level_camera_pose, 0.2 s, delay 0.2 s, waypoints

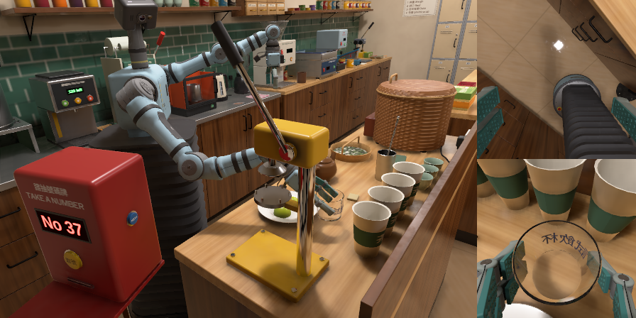R 243 500 800, 73 64 -23, -30 0 -95, 76. L 144 270 1451, 0 100 0, 5 0 -100, 120. Camera 584, -2 40 92, 100 6 0
R561625450573564477470500405076 L536567613500600500505500400120

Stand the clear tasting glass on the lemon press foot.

R542622438569564466456500410070
